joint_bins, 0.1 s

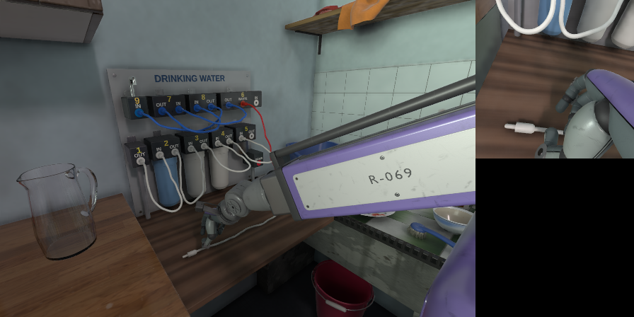R joints -12 63 28 -10 -21 50, 632 140 40, 15 38 -91, 93 -38 -1, 9, tips 18 28 104, 18 68 105, 6 36 87, -9 31 78, -19 32 70. Torso joints 708. Base. Camera 128 370 462, 77 -56 -31, -60 -80 -3

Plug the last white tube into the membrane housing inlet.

128 128 128 128 128 128 25 128 128 128 128 128 128 128 128 128 128 128 128 128 128 128 128 128 128 128
